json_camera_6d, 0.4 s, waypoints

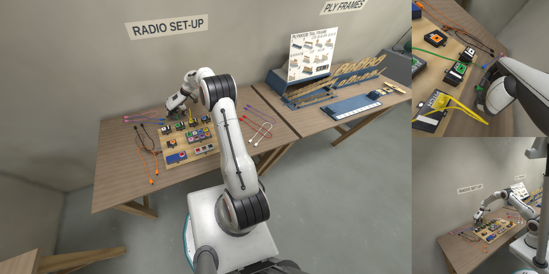R -197 -134 959, -1 55 83, -96 23 -16, 0, tips 24 52 154, 26 82 155, 9 62 93, -14 58 83, -30 58 75. Base. Camera 714, 0 -58 -81
{"arm": {"position": [-0.197, -0.134, 0.959], "rotation": [0.281, 0.802, -0.526, -0.960, 0.229, -0.163], "gripper": 0.000, "thumb": [0.024, 0.052, 0.154], "index": [0.026, 0.082, 0.155], "middle": [0.009, 0.062, 0.093], "ring": [-0.014, 0.058, 0.083], "little": [-0.030, 0.058, 0.075]}, "base": [0.000, 0.000, 0.000]}

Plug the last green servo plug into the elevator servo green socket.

{"arm": {"position": [-0.197, -0.153, 0.932], "rotation": [0.281, 0.802, -0.527, -0.960, 0.230, -0.163], "gripper": 0.000, "thumb": [0.025, 0.058, 0.151], "index": [0.027, 0.075, 0.152], "middle": [0.009, 0.064, 0.090], "ring": [-0.014, 0.060, 0.080], "little": [-0.030, 0.059, 0.073]}, "base": [0.000, 0.000, 0.000]}
